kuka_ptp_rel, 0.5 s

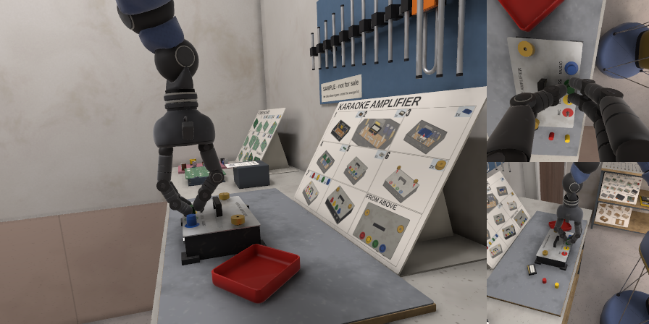R joints 137 25 -122 127 -58 28 23, 579 -67 92, 0 1 -100, -96 26 0, 1, tips 0 -13 176, 15 11 178, -15 11 178. Torso joints 451. Base. Camera 419 -614 252, 45 88 -16, 88 -46 -7

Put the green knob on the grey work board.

PTP_REL {A1 0.87, A2 -0.16, A3 0.87, A4 -0.72, A5 -0.62, A6 1.66, A7 -0.15}
GRIP(0.0)
SET_thumb({thumb_x 0.0, thumb_y -1.9, thumb_z 0.5})
SET_middle({middle_x 0.0, middle_y 0.6, middle_z 1.0})
